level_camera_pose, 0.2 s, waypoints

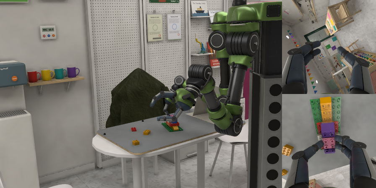R 187 590 2108, 2 100 3, 97 -3 23, 26, tips 0 -22 144, 12 22 146, -12 21 146. L 49 309 1179, -92 29 -26, 38 84 -39, 43, tips 0 30 145, 12 -29 146, -12 -29 146. Base. Camera 1422, -1 20 98, 100 4 0
R547648777502600503597497523026t500500500i500500500m500500500 L512577545408529474538584461043t500500500i500500500m500500500 B500500500

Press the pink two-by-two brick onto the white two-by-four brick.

R547651777503600502597497523011t500515495i500486496m500486495
